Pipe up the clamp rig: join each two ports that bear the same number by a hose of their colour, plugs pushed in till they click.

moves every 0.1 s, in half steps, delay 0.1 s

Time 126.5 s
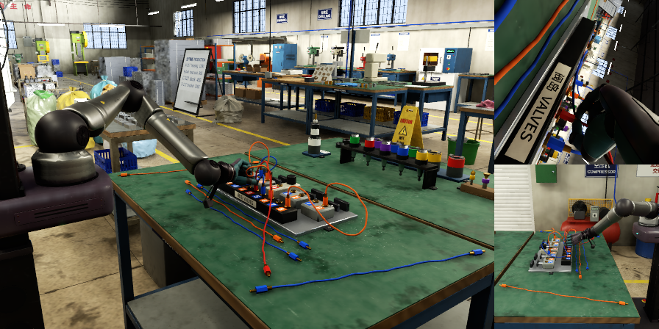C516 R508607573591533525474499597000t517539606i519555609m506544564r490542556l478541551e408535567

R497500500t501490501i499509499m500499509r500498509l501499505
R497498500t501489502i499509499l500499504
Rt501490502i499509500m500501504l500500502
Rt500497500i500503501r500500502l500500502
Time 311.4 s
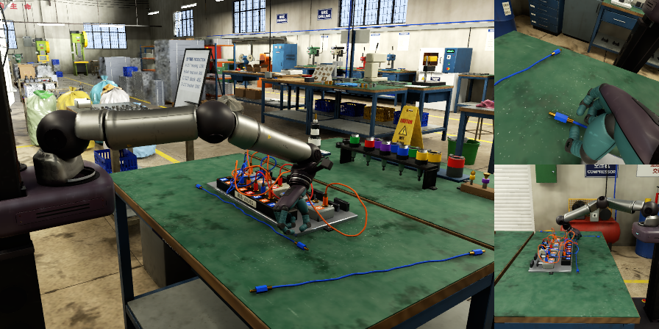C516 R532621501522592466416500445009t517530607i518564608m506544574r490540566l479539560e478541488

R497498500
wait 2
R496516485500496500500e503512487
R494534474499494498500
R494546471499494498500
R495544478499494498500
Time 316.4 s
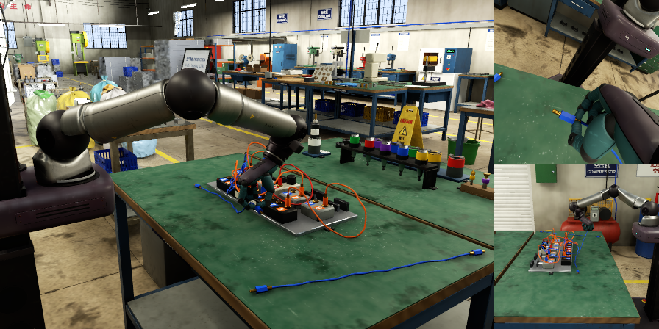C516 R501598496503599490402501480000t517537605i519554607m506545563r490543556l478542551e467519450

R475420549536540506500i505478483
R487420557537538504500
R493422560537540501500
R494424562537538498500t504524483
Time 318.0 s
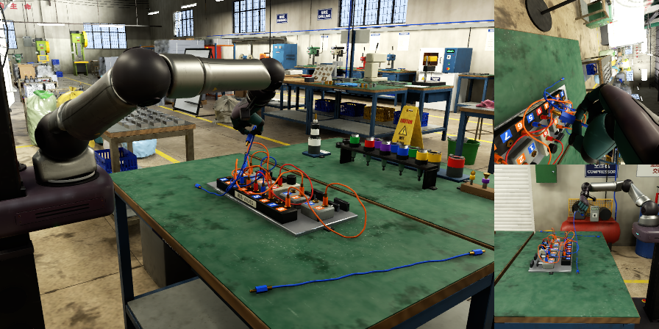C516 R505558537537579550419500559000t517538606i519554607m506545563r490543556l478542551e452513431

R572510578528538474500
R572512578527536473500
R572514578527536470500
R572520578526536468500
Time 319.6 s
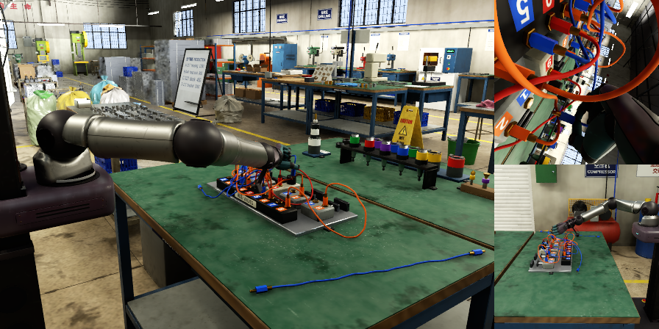C516 R540596574585534540458499591000t517537606i519553608m506545562r490543556l478542551e473550452

R503526503m500501500r499500500
R501518502m500500501
hold
hold
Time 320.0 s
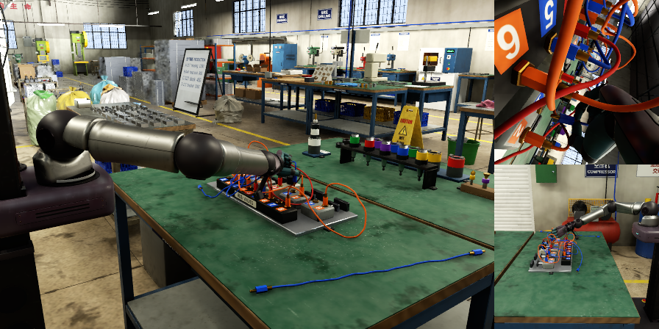C516 R540600574585534540458500591000t516537607i520553608m506546562r489544555l478542550e473554453

hold
hold
hold
R495506507
R493512511499500498500
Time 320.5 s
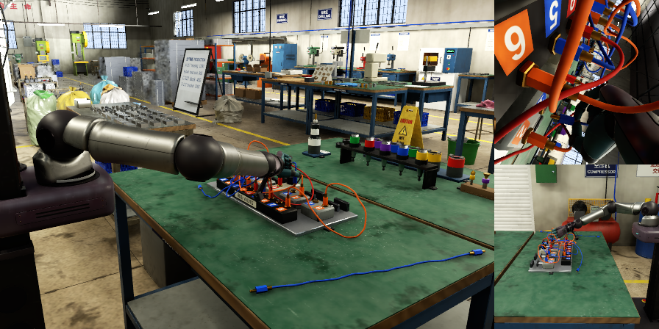C516 R540600574585534539458500591000t516537607i520553608m506546562r489544555l478542550e473554453

R493518511
R495518507
R495514504
R496512501498500501500
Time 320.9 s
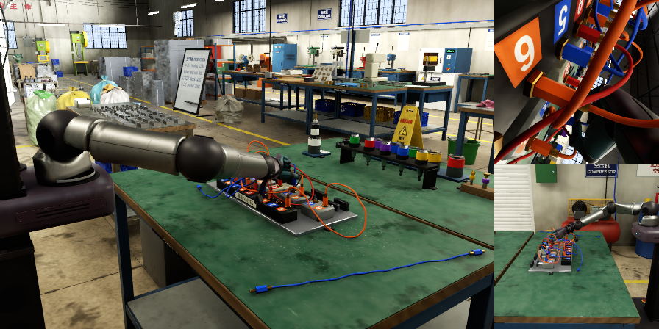C516 R540603576585534539458501591000t516537607i520553608m506546562r489544555l478542550e473555454

R497506497498500507500
R499504493493500514500
R498502488491500518500
R499504486489500522500t504515491i502486491l501500501
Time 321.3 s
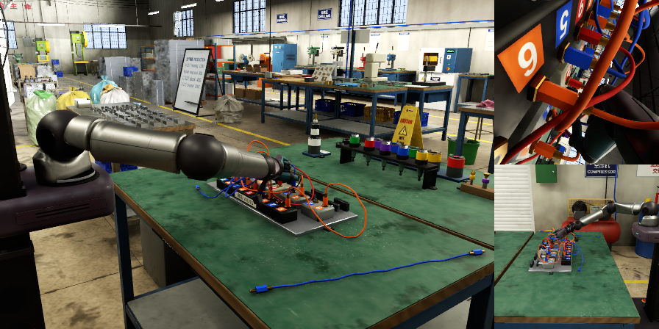C516 R540604575583539539458501591000t516537607i520554608m506546562r489544555l478542550e474552455

R497504484489500522500t504518489i502483488
R497504484489500522500t504520487i503481486
R497504484489500522500t505523484i505479484
R497506484489500522500t505525482i505477482
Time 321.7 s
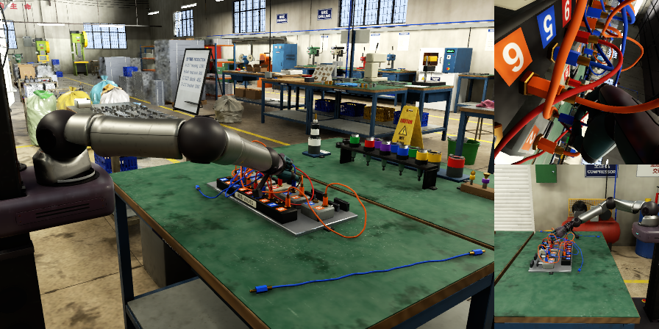C516 R540604574579550536458500591000t516537607i519554608m506546562r489544556l478542551e475544457

R496506485491500518500t505526481i506476481
Ri506476480
hold
Ri507475478
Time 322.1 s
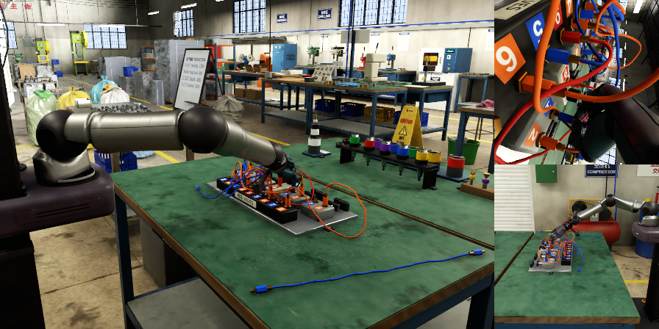C516 R539605572575557535458500591000t517538607i518555610m506546562r489544556l478542551e475540458

hold
hold
R495512494t505527479i507474477
R494518492i507473476
R494522489
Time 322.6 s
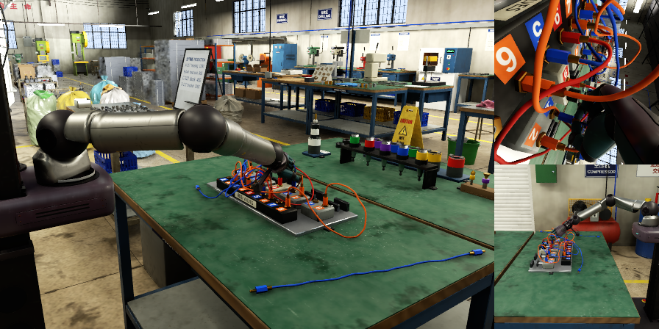C516 R539605572575557534458500591000t517539607i518555610m506546562r489544556l478542551e475540458

R495522491
R495524491
R495528491
R494530492
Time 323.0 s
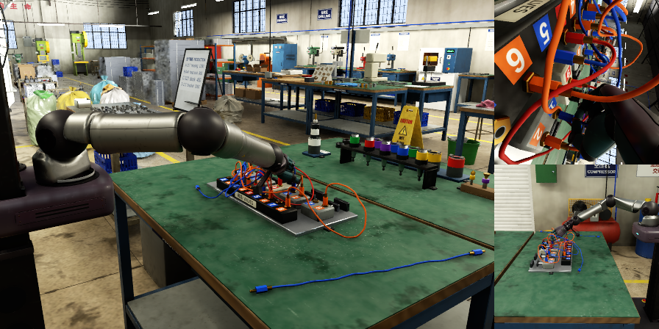C516 R540606572575556535458500591000t518539607i518556610m506546562r489544556l478542551e475541458

R492530494
R494530492
R496530493
R498530494
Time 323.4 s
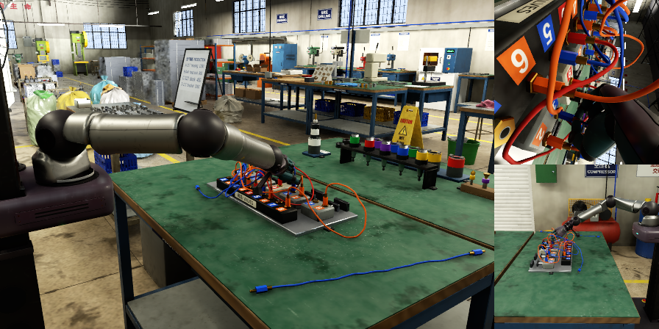C516 R540606571575556535458500591000t518540606i518557610m506546562r489544556l478542551e475542457

R497530497
hold
hold
hold
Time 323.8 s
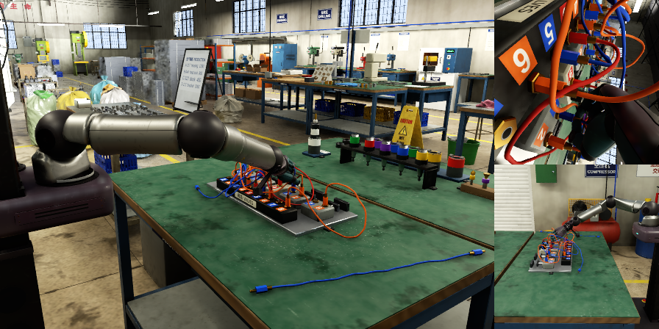C516 R540607571575556535458500591000t518541606i518557609m506546562r489544556l478542551e475543458

hold
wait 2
R493520498t504524481i507472479m500499501
R493514501t503517487i505478484m500499503r501498502l500499501
R491506502t501503496i502493494m500498507r501499503l501498505
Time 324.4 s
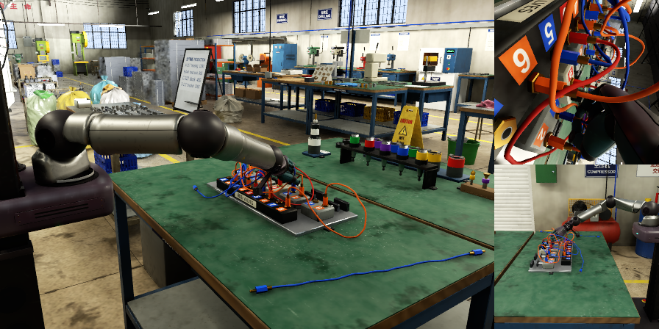C516 R540607571575557534458500591000t518540606i518557609m506545563r489544556l478542551e475542458

R491500505t500491500i500505498m500499506r500498508l501498506
Rt499489501i499508499m500499505r500499505
Rt500489502i499509500m500500502r500499504
Rt500493501i499507501m500500502r500500502l500500502
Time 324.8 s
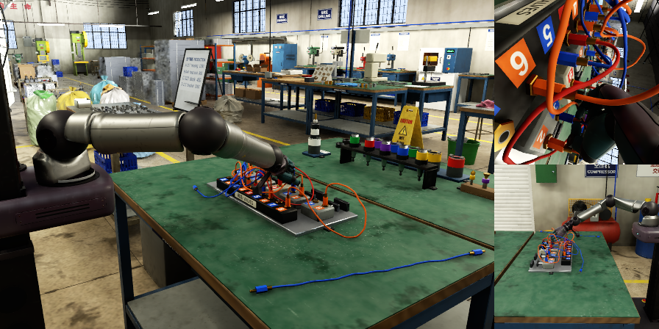C516 R539607572574558534458501591006t518532606i518562607m506543570r490541562l479540557e475541458

Rt500497500i499504500m500500504r500500502
Rr500500502l500500502
Rt500501500
R496496498t500502500i500500501r500499501
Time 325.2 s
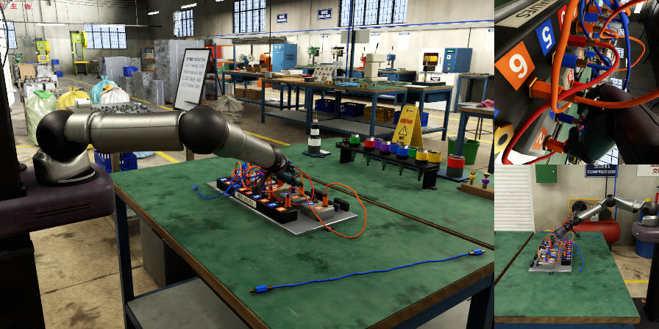C516 R539607572574558534458501591012t518528606i517567607m506543574r490541565l478540559e475540458

R484486493i500499501r500499501
R470474486
R462460482i500498500
R458446480501500502500
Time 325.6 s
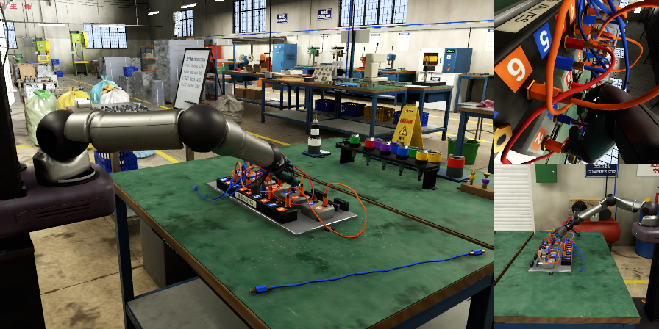C516 R537606571574557534458501591010t518529606i517566608m506543574r490540566l478540559e474538457

R455422480
R449404479501502502500i500499500
R436394485498510507500
R422402494494518515500
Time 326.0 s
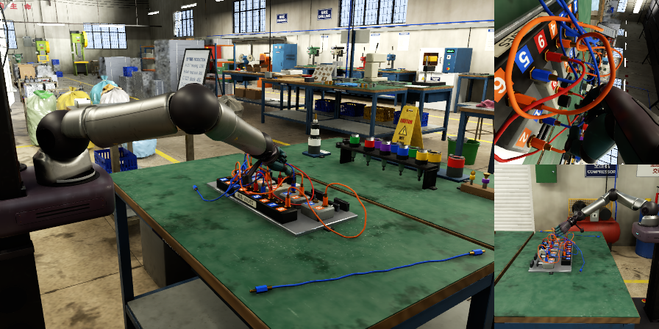C516 R530593568574558534458500591009t518530606i517565608m507543574r490540566l478540559e469521453

R417430506491528523500
R420460516489534527500
R425484522491538530500
R429496524493540532500
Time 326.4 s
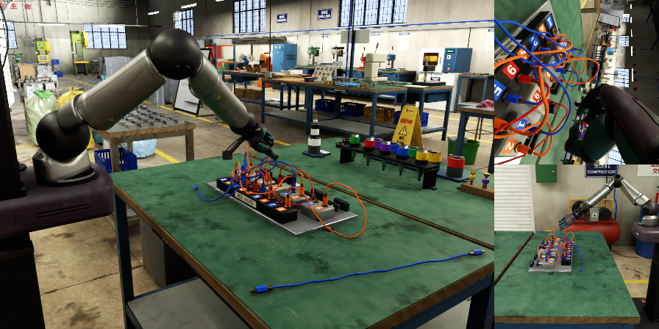C516 R519584568571566524469500595009t518530606i517564608m507543574r490540566l478540559e461499463

R429500524494540533500
R429502524495540532500
R431502526497540534500
R431502526498542533500
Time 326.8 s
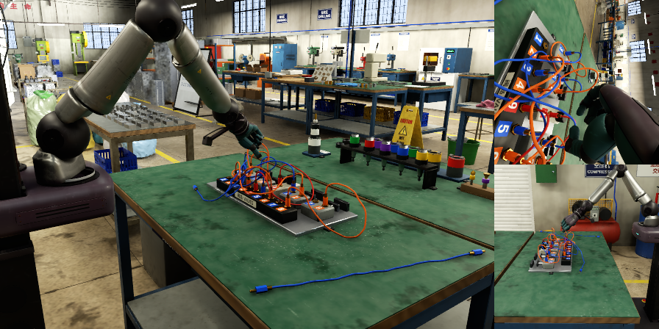C516 R506585572560580505492500600009t518530606i517564608m507543574r490540566l478540559e446480489

R431502526501542533500
R431502526504540533500
R431502526507540533500
R431504526507540533500
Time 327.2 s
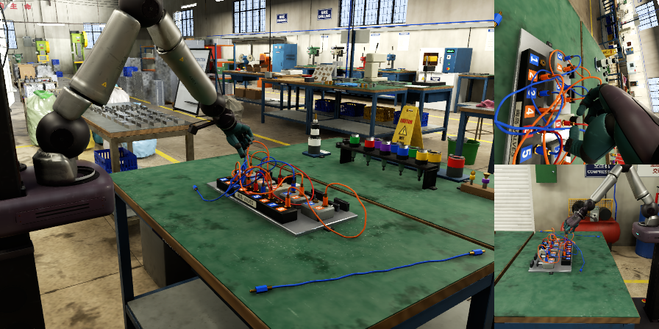C516 R495586576545589494514500599009t518530606i517564608m507543574r490540566l478540559e433474504

R431504526508540532500
R429506524509540534500
R429506524511540532500
R429506524513540531500
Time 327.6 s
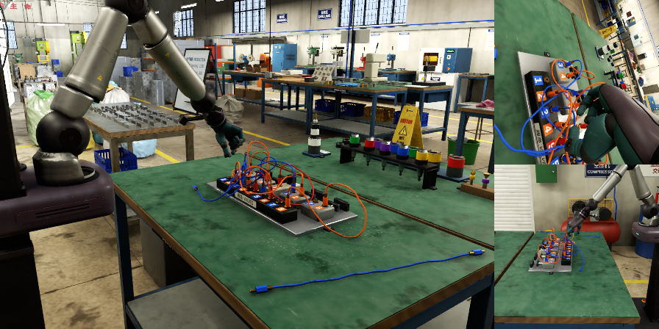C516 R483587580526596491535500594009t518530606i517564608m507543574r490540566l478540559e422472514

R431508526515538531500
R432510524517538530500
R436516526518540529500
R440524528520540528500
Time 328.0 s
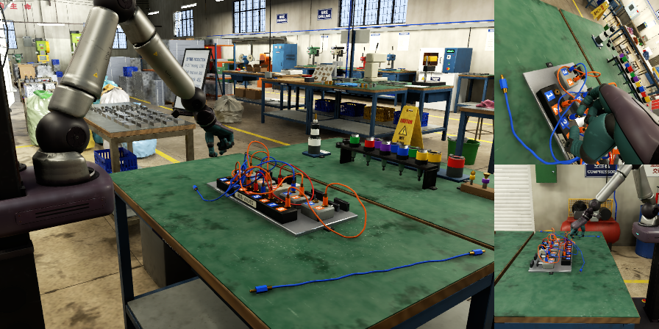C516 R472589585508600495553500584009t518530606i517564608m507543574r490540566l478540559e415472519

R445536534522540526500
R451546538523540525500
R456556541523540525500
R459562541525540524500e580538512
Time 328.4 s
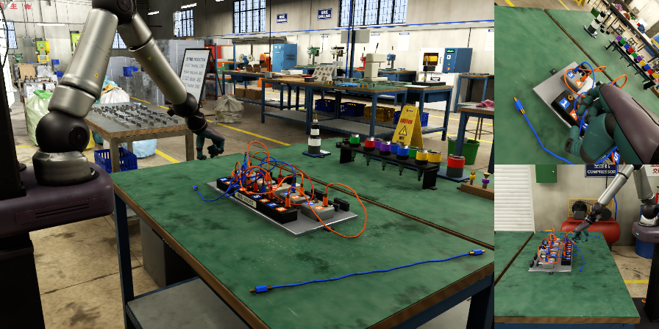C516 R463595591494600506570500571009t518530606i517564608m507543574r490540566l478540559e416475523

R461566544526538523500e599548507
R463568543529540520500e609560507
R463572546531540519500e608574515
R463576546530538517500e601586526
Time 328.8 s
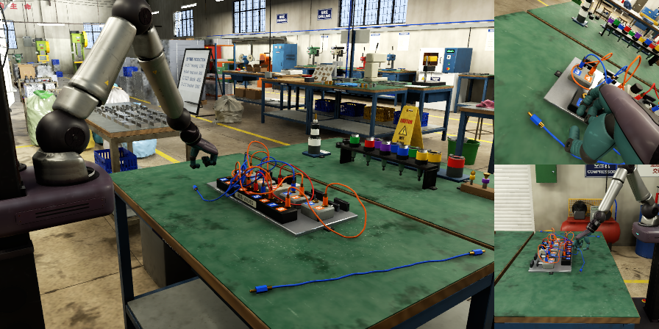C516 R457605599486597522584500555009t518530606i517564608m507543574r490540566l478540559e431483525

R471580537524530514500
R481580524518520509500
R489560512
hold
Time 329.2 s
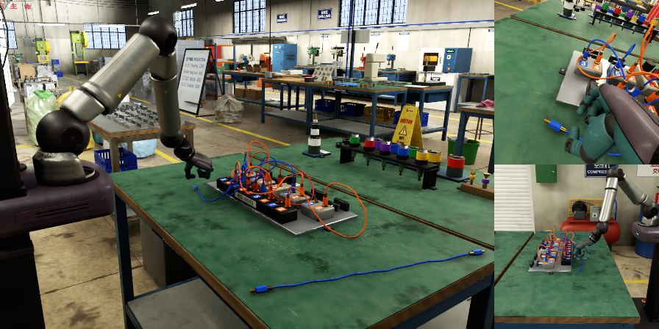C516 R453616605484592535591500541009t518530606i517564608m507543574r490540566l478540559e441493528

R497512500503502500500
hold
hold
hold
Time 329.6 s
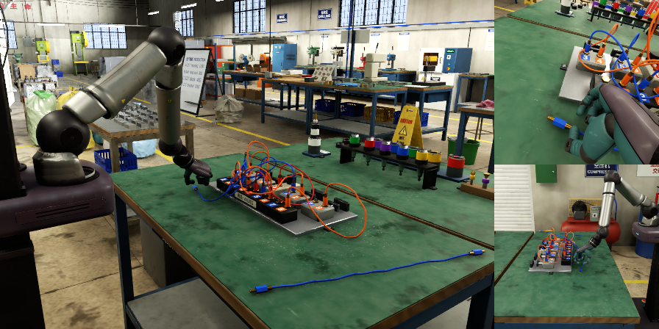C516 R452620606484591537592500539009t518530606i517564608m507543574r490540566l478540559e445498530

hold
hold
hold
R501498494
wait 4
R494520508500504500500
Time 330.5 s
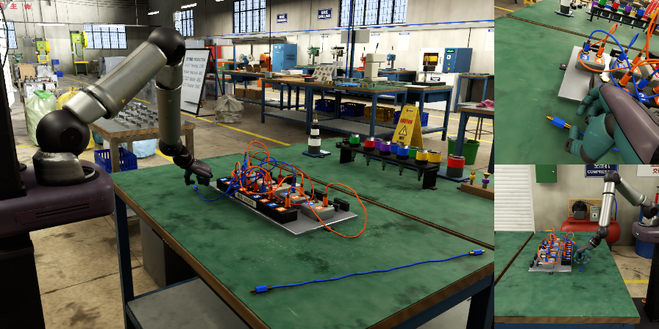C516 R453620605484591537592500539009t518530606i517564608m507543574r490540566l478540559e445498530

R490538516500506500500
R490550519
R493546514502504499500
R497530505
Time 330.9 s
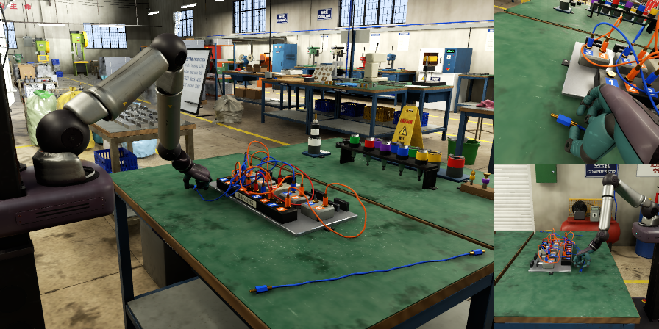C516 R451627608485591538593500537009t518530606i517564608m507543574r490540566l478540559e446503534

hold
hold
R499502498
hold
hold
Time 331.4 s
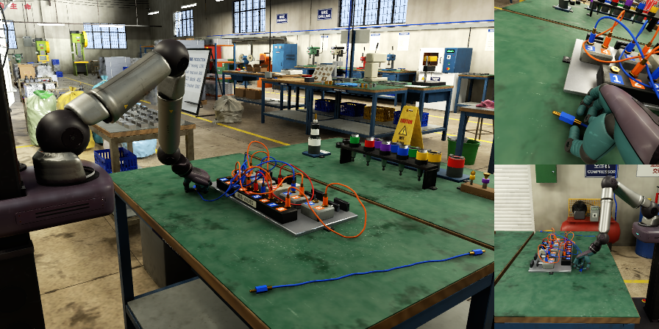C516 R451628608486591538593499536009t518530606i518564608m507543574r490540566l478540559e446505535

Rt500505500i501495500
hold
R499500498i501495500
Ri500495500
Ri500495500
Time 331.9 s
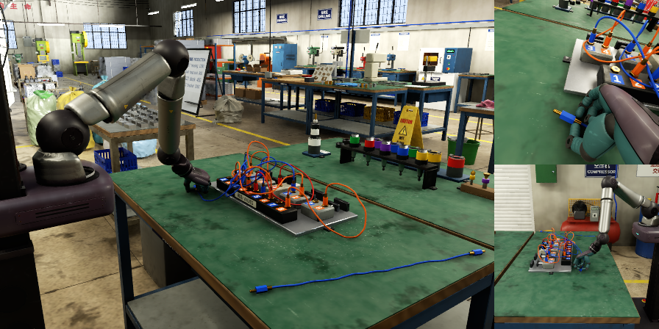C516 R451629608485591538593500536002t518534606i519558608m507543574r490540566l478540559e446506535

Rt499502500i500495500
Rt499498500i500499500
Rt500501499i501499499m500500499r500500499
Rt500503498i501498498m500500497r500500497l501500497
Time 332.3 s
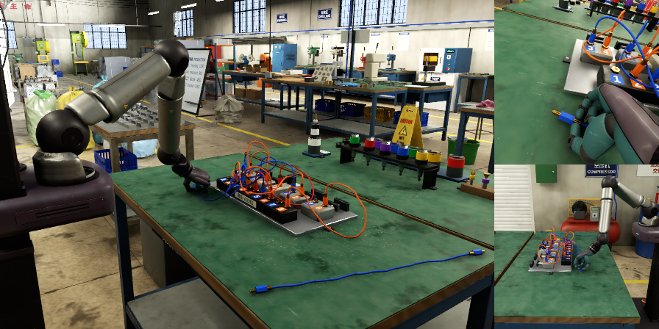C516 R451629608485591538593500536001t518534606i519556608m507543574r490540566l478540559e446506535

Rt500503499
Ri500497499m500500497r500500497
Ri500498500m500500497r500500497l500500498
Rm500500497r500501498
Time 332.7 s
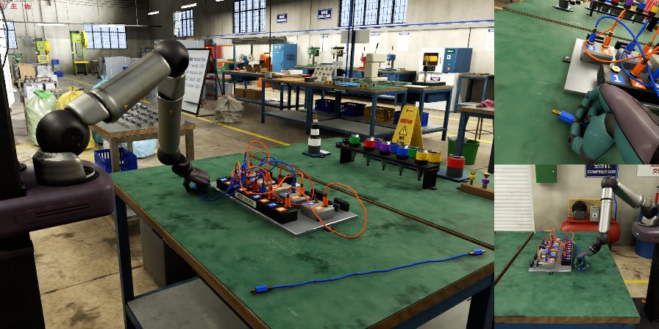C516 R451629608485591538593500536000t518535606i519555607m507543570r490540562l479540556e446506535

hold
hold
R499492498r500501499
R499486498
R499478498
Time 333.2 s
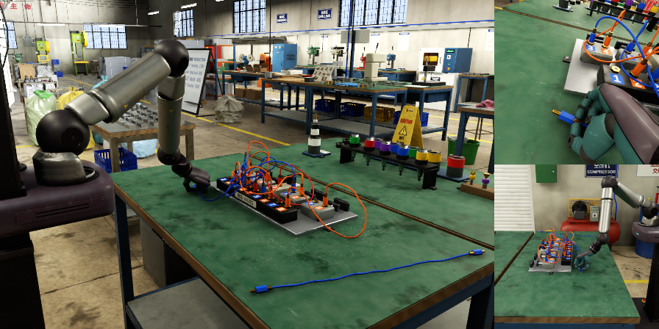C516 R451628608485591538593500536000t518535606i519555608m507543568r490541560l479540555e446505535

R499476496t500502499
R499474496t500503499i500497499
R500474497
hold
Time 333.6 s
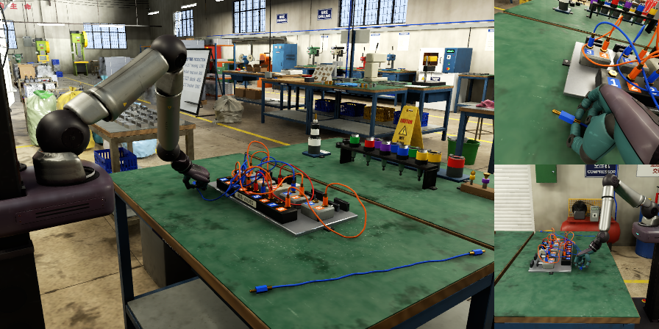C516 R451624608485591538593500536000t518535606i519555608m507543568r490541560l479540555e445502534

hold
hold
hold
R502490499492494496500t501504498m500500501r500500501
R504482499485486494500t501507496i501494496m500501500l500501500
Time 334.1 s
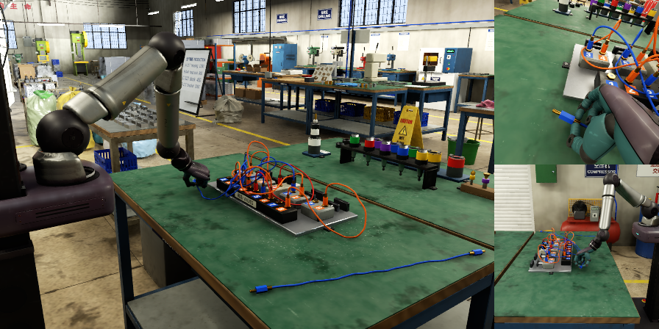C516 R451623608485591538593500536000t518535606i519555608m507543568r490541560l479540555e444501534

R507474499476478489500t501512494i502490494m500501498r499500499l500501499
R509468498470472486500i502489494m500500497r499500497l500501498
R510464500468468483500t501512494m500500497
R510460500466466481500t501511494i502489494m500500497r500501497l500501498
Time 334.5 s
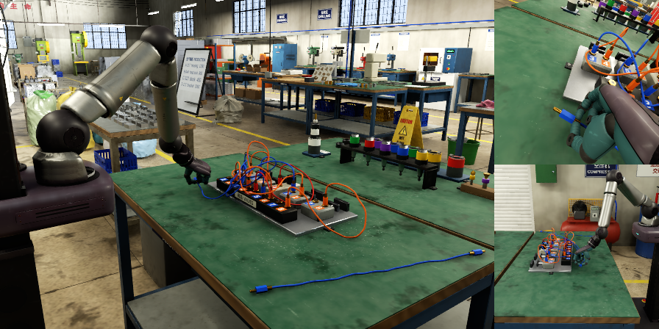C516 R452620608487596525588500547000t518536606i521554607m507544566r490541559l478541554e434494536

R511460501467466478500m500501498l500501498e404464524
R510460502468466477500e412472523
R510460502471466474500e433480513
R508460501471464474500
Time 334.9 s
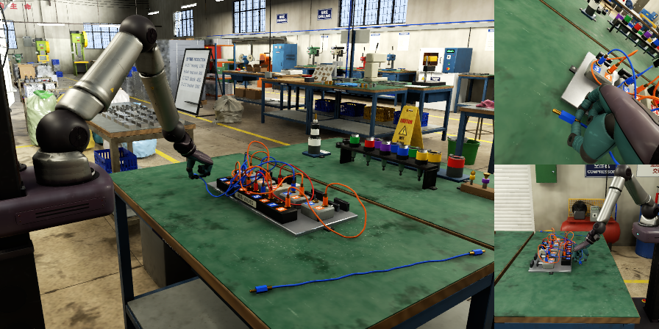C516 R454616607494600508580500560000t518537606i519554608m507545563r490542557l478542552e423489539

R510462500472464472500
R509462498472464472500
R509464498472466469500
R509464498475466469500
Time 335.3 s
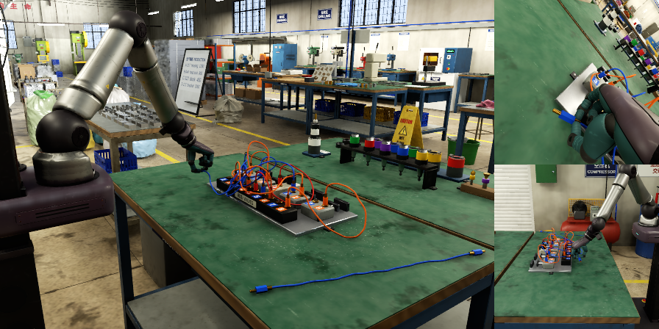C516 R457609607510599491565500576000t518537606i519554608m507545563r490542557l478542551e417486539

R509464498478466467500
R509464498479464465500
R509464498479464465500
R510464500481466464500
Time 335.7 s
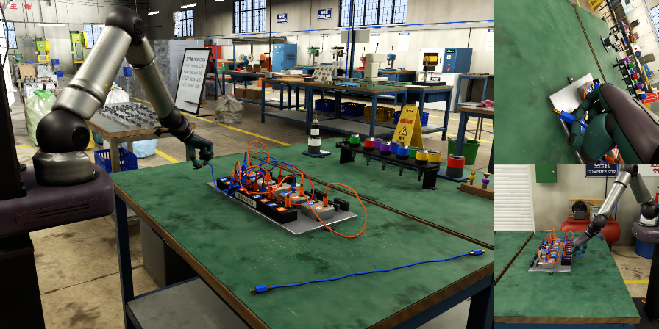C516 R459604607530594483550500586000t518537606i519554608m507545563r490542557l478542551e414484538

R510466500484466464500
R513468500485466463500
R516472497487466462500
R516476497490466462500
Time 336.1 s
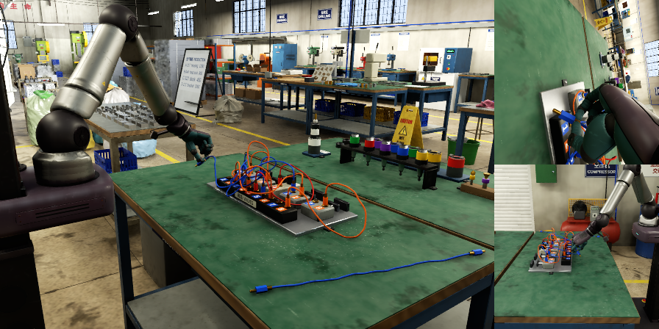C516 R462598607551584482534500594000t518537606i519554608m507545563r490542557l478542551e411483538

R519480498491466461500
R522482498494464461500
R522484498494464461500
R523484497495464460500
